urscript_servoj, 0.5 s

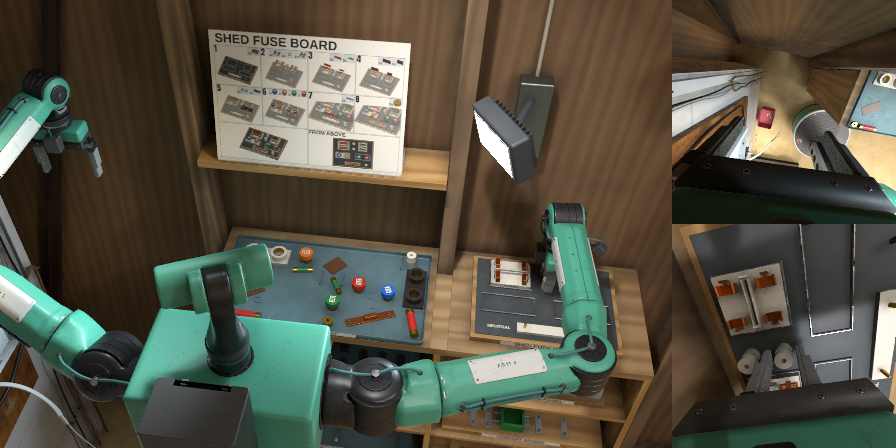R joints 88 74 -84 79 -92 93 -84, 574 -617 45, 1 0 -100, -100 2 -1, 33. L joints 150 63 -123 89 115 -113 24, 499 476 342, 0 0 -100, 0 -100 0, 110. Torso joints 495. Base. Camera -673 -312 1387, 71 12 -69, 15 -99 -2
servoj([1.5299, 1.2901, -1.4639, 1.3799, -1.5989, 1.6248, -1.4614]) # right
rq_move(180) # right
servoj([2.6168, 1.0932, -2.1390, 1.5558, 2.0095, -1.9639, 0.4175]) # left
rq_move(0) # left
set_torso([0.495])
set_base([0.000, 0.000, 0.0000])

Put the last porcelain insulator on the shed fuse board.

servoj([1.5761, 1.3182, -1.4254, 1.5123, -1.5985, 1.6938, -1.5019]) # right
rq_move(168) # right
set_base([0.000, 0.000, 0.0001])
